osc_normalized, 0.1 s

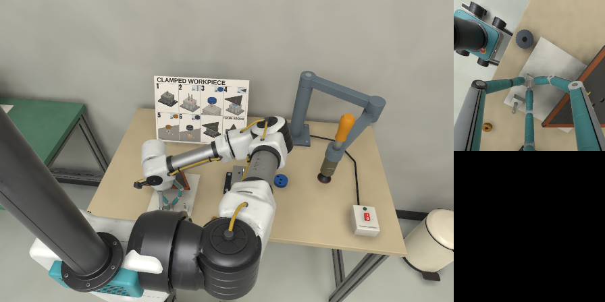R 390 72 37, 0 0 -100, 100 0 0, 19, tips 0 -16 200, 14 8 200, -14 8 200. Base. Camera -166 -232 1016, 65 9 -75, 13 -99 -1

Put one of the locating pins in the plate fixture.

[0.000, 0.000, 0.000, 0.000, 0.000, 0.000, 0.79, 0.000, 0.017, -0.002, -0.013, -0.010, 0.000, 0.013, -0.010, 0.000, 0.000, 0.000, 0.000]
